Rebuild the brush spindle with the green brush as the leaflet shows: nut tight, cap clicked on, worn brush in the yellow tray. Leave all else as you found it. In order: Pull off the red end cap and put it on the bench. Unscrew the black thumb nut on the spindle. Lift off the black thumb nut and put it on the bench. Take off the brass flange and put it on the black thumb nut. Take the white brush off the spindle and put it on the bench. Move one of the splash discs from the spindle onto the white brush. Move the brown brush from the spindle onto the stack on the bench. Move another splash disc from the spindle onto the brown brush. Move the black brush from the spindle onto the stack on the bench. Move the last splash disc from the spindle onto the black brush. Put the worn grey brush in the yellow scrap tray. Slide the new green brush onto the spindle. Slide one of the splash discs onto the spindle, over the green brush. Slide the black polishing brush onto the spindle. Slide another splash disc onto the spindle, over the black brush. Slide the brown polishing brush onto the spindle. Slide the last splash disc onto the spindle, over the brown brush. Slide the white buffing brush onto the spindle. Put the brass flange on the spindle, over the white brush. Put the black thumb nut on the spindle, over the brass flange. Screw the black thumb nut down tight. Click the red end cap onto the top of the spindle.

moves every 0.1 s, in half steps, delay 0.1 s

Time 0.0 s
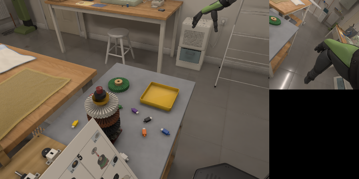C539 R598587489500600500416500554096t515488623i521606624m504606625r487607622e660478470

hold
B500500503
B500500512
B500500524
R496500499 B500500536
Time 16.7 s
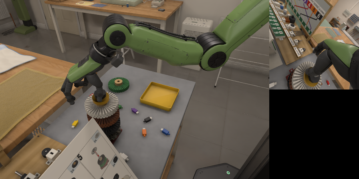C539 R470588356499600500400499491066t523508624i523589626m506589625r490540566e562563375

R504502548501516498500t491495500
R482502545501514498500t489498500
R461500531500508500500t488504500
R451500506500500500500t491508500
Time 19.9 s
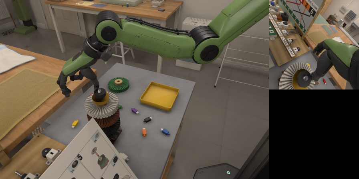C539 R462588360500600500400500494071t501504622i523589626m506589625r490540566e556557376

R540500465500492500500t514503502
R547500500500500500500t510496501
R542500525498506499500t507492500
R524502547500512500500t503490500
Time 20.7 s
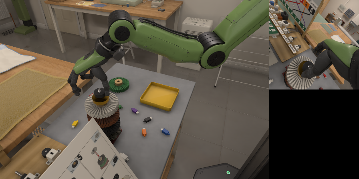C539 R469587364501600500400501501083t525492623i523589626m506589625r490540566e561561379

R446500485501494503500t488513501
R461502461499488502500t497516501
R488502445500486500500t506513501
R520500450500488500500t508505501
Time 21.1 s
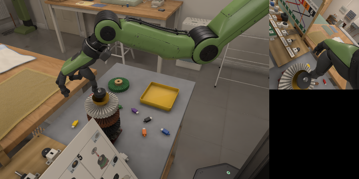C539 R461588360501600500400501494066t507508624i523589626m506589625r490540566e556557376

R540496472499492502500t507499500
R546498502499498502500t505496500
R537502526500506500500t502494500
R521504543500512500500t498493500
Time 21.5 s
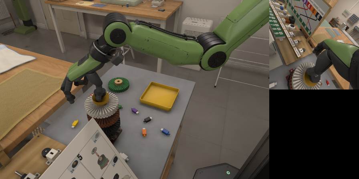C539 R470587356500600500400500491066t522508624i523589626m506589625r490540566e562562375

R500502547500514500500t493496500
R479500541500514500500t492501500
R460498528500510500500t493505500
R452498504500502500500t497507500
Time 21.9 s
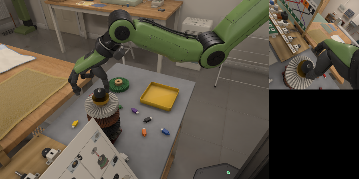C539 R469587364500600500400500500075t513499624i523589626m506589625r490540566e562563379

R455500478500494500500t502506501
R475498457499488502500t504504501
R497498448499486502500t507501501
R522500457500488500500t508497501
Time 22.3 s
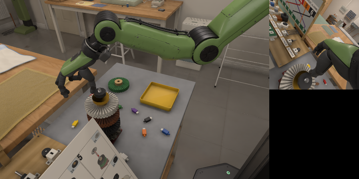C539 R462587359500600500400500495063t509511624i523589626m506589625r490540566e556557376

R537500473500490500500t506493500
R543502498500498500500t503491500
R542502519500504500500t499491499
R538500530500508500500t496493499
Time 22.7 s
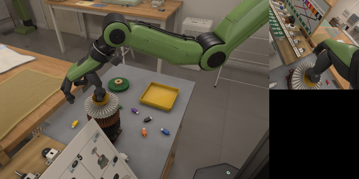C539 R470587356500600500400500491071t521504625i523589626m506589625r490540566e562562375

R535500527500508500500t495497499
R528498516499504502500t497501500
R524494504501500504500t498503500
R515494499
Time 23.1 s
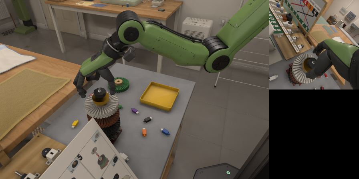C539 R476587360499600500400499495072t516502624i523589626m506589625r490540566e566566378

R506498500499500502500
hold
hold
hold
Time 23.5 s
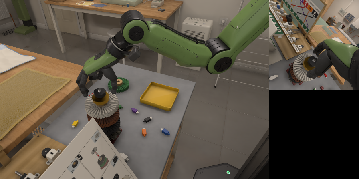C539 R477587360497600500400497494070t515504624i523589626m506589625r490540566e569567378

R499502497t500506500i500497500m500496500
Ri500496500m500495500
R500502500t500506500i500496500m500495500
Rt500506500i500496500m500495500
Ri500496500m500495500
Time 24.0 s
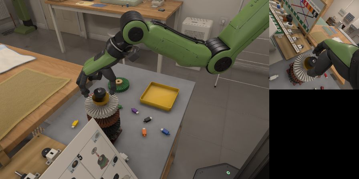C539 R477587360497600499400497494061t515510624i523586626m506585625r490540566e568567378

Rt500505500i500496500m500495500
Rt500504500i500495500m500495500
Rt500504500i500495500m500495500
Rt500503500i500495500m500495500
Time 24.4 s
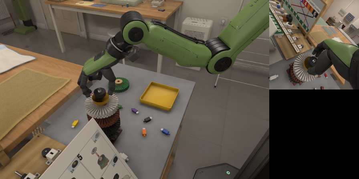C539 R477587360497600500400497494048t515516624i523580626m506578625r490540566e569567378

Rt500503500i500495500m500495500
Rt500503500i500495500m500495500
Rt500503500i500494500m500495500
Rt500503500i500494500m500495500
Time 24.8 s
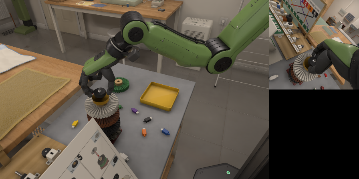C539 R477587360497600500400497494039t515519624i523574626m506572625r490540566e569567378

Rt500503500i500494500m500495500
Rt500504500i500494500m500495500
Rt500499500i500494500m500501500
Rt500503500i500498499m500499499
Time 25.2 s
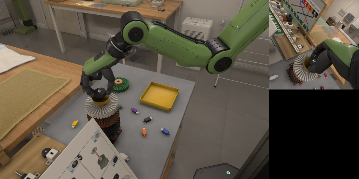C539 R477587360497600500400497494032t515521624i524568626m506568626r490540566e569567378

Rt500508499i500497499m500496499r500500499
Rt501510499m500495499r500500497
Rt501507499m500497499
Rt501508499i499496499m500496499r500500497
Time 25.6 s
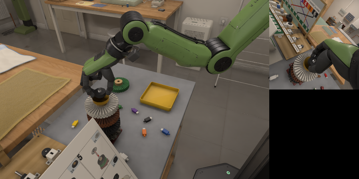C539 R477587360497600500400497494031t515521624i524567626m506567626r490540564e568567378

R500498500r500500497
R500494500
R500484500t501508498m500496498r500500497
R500472500r500501497
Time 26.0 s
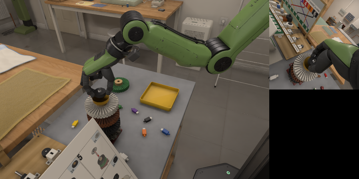C539 R477586360497600500400497494031t515522625i524567626m506567626r490540560e568567378

R500458500t500509498
R500450500i499495499r500501498
R500458511501504498500r500501498
R502476524501510498500
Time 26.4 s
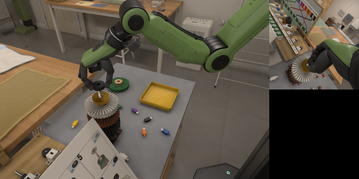C539 R477579360497600500400497495030t515522624i524567626m506567625r490541558e566565378

R502504547500518500500r500501499
R504530567500524500500t501510499
R505546576500526500500t501510498r500501500
R505556576500526500500m500495499
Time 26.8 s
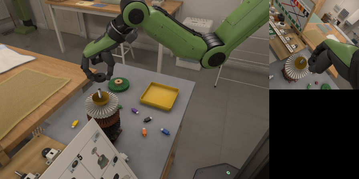C539 R478579369498600500400498506030t515522624i523567626m506567625r490542556e566565384

R503572563500520500500
R503586546500512500500
R503594533t501511498i499494498m500495498
R503594522
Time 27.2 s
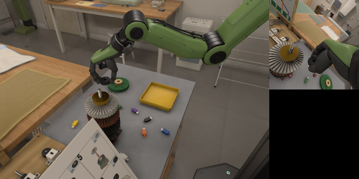C539 R478596383498600500402498521030t515522624i523567626m506567625r490543556e573569393

R501592515499498502500
R500588511499496502500
R502584507500496500500
R502582505500496500500
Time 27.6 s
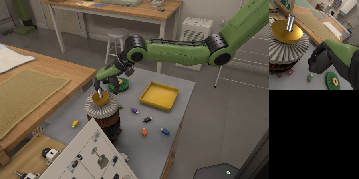C539 R478613386498600500402498520030t515522624i523567625m506567625r490543556e576570394

R501578503499494502500
R499574502
R499566502500496500500
R499558502500496500500
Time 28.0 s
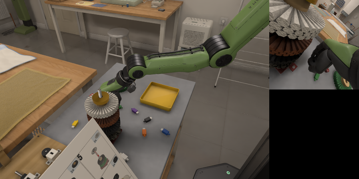C539 R479631387497600500401497517030t515522624i523567625m506567625r490543556e576571392

R500542500
R500524500500498500500
R502510501
hold
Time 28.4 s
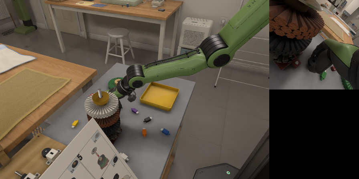C539 R478640387498600500401498515030t515522624i523567625m506567625r490543556e574570390

hold
hold
R500498500t500508499i500496499m500497499
Rt500503500i500499500m500499500
R500496500t500499500i500501500m500501500
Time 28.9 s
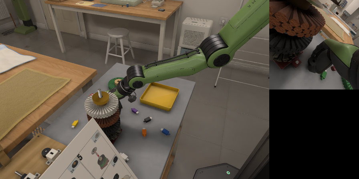C539 R479640387498600500401498515030t515521624i524567625m506567625r490543556e574570390

R500494500t500498500i500502500m500502500
R500486500t500497500i500503500m500503500
R500474500500502500500t500496500i500504500m500504500
R500450500500504500500t500489500i500513500m500514500r500498504
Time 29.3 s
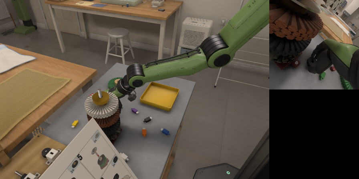C539 R479638387498600500401498515036t515519624i524570625m506570625r490543556e574570390

R501428498500504500500t500488500i500516500m500516500r500499505
R501410498500506500500t500491500r500499505
R501404498500506500500t500496500r500499505
R499400496500506500500m500502500r500499505
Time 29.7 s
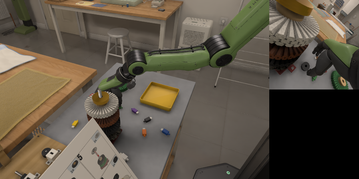C539 R479622387497600500402497519064t515507625i524586626m506586625r490542561e577571393

R498398493500506500500r500499504
R497394490
R498394487501504498500
R498394482501502498500
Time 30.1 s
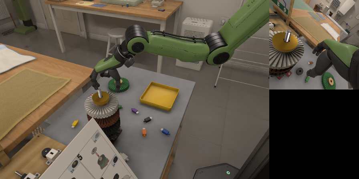C539 R479597385497600500403497523065t515506625i524586625m506587625r490540566e574569394

R498396476500498500500
R498408465500492500500
R495424454501486498500
R494454440501480498500
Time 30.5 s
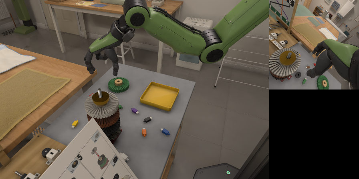C539 R478579380497600500402497519065t515506625i524586625m506587625r490540566e568566392

R495484430500474500500
R495504424500472500500
R494514426500474500500
R497530450500482500500
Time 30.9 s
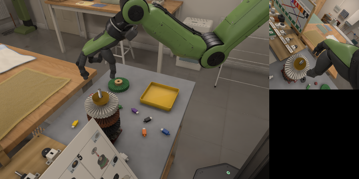C539 R477576365497600500400497501065t515506625i524586625m506587625r490540566e564565382

R498544476500492500500
R501556492500496500500
R501558496
R501550498
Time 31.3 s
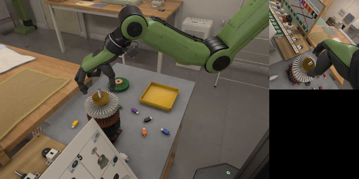C539 R477586360498600500400498494065t515506625i524586625m506587625r490540566e567566378

R501534498
R500518500
hold
hold
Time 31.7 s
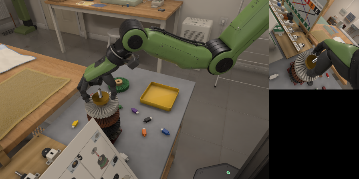C539 R477592360498600500400498494065t515506625i524586625m506587625r490540566e570568378

R500498500500500500500
Rt500504500i500496500m500496500
R501502498i500495500m500495500
Rt500504500i500495500m500495500
Rt500504500i500495500m500495500
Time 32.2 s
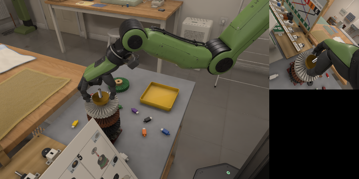C539 R477592360498600500400498494057t515510625i524582625m506582625r490540566e570568378

Rt500504500i500495500m500495500
R500500500t500499500i500495500m500495500
Ri500495500m500495500
Ri500495500m500495500
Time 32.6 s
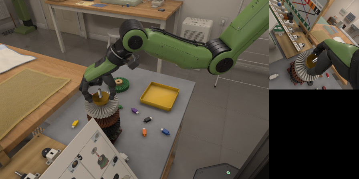C539 R477592360498600500400498494051t515511625i524577626m506577625r490540566e570568378

Ri500495500m500495500
Rt500503500i500499500m500499500
Rt500508500i500498500m500498499r500500499
Rt500513499i499496499m500496498r500500497
Ri499494499m500495498
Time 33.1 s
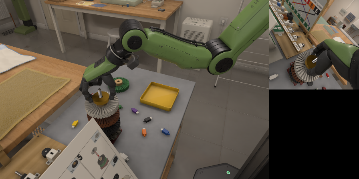C539 R477592360498600500400498494049t515510625i524574626m506575626r490540566e570568378

Rt500513498i499492498m500492498r500500497
R500498500t500512499r500500497
R500494500
R500482500r500500497
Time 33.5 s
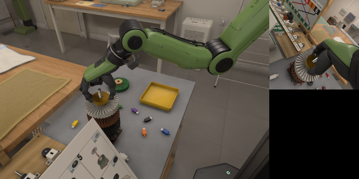C539 R477592360498600500400498494047t515512624i524574625m506574625r490540561e570568378

R500468500
R502448501t501513499m500494499r500501497
R502434501500502500500
R501436503
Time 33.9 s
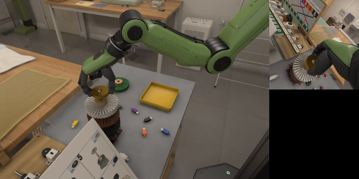C539 R477583360497600500400497494047t515511625i524573625m506574625r490541558e567566378

R500454506500504500500r500501498
R501480526500510500500
R503502550500518500500
R504526572500524500500
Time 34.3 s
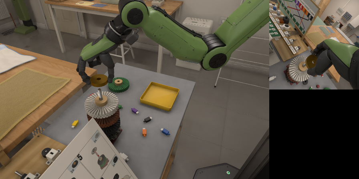C539 R477577364497600500400497500047t515511625i524573625m506574626r490542556e565565379

R505544582500528500500
R505564576500524500500
R504574561500518500500
R504586542500510500500
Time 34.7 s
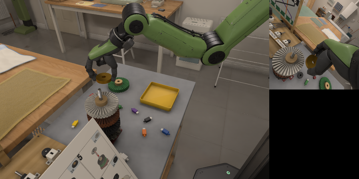C539 R478588380497600500402497518047t515511625i524573625m506574626r490542556e569567390

R502592530500504500500
R502594520
R501588515500498500500
R501584509500496500500
